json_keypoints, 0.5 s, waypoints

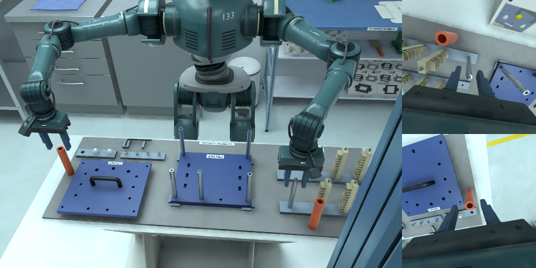R 482 -463 146, 0 0 -100, -1 -100 0, 52. L 577 271 135, 0 0 -100, -1 -100 0, 36. Base. Camera 1233 100 901, -74 -10 -67, -10 99 -4
{"right": {"points": [482.2, -462.8, 265.9, 482.7, -426.8, 146.0, 482.1, -498.4, 145.8]}, "left": {"points": [577.7, 271.6, 255.1, 576.9, 243.3, 135.2, 577.5, 299.4, 135.1]}, "base": [0.0, 0.0, 0.000]}

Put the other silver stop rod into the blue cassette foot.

{"right": {"points": [482.1, -462.9, 265.9, 482.6, -426.9, 146.0, 482.1, -498.5, 145.9]}, "left": {"points": [578.2, 271.4, 236.1, 577.5, 243.4, 116.0, 578.0, 299.4, 116.1]}, "base": [-0.1, 0.0, 0.000]}
